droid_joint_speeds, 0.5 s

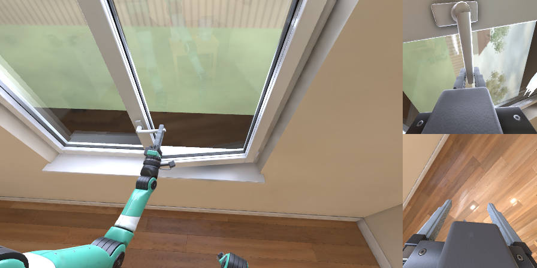R joints -34 43 12 0 -55 34, 334 25 982, 0 0 -100, 0 -100 0, 80. L joints 45 4 85 12 19 73, 359 577 1321, 63 72 30, -14 -27 95, 17. Torso joints 592. Base. Camera 243 66 1827, 36 56 -74, 84 -54 0

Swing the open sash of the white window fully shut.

[0.00, 0.03, -0.07, 0.00, 0.04, 0.00, 0.00, 0.19, 0.37, -0.53, -0.90, 0.22, 0.93, 1.00, 0.000, 0.000, 0.000, 0.000]
